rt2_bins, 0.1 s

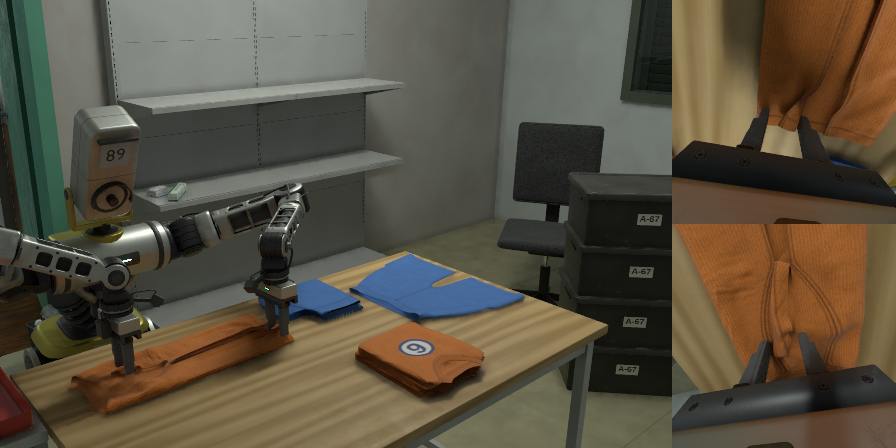R 336 -95 35, 5 0 -100, 100 0 5, 40. L 398 267 31, 5 0 -100, -100 0 -5, 40. Base. Camera 1645 -608 778, -73 62 -30, 65 76 0

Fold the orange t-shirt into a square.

0 128 129 128 128 138 128 163 128 127 128 128 137 128 161 128 128 128
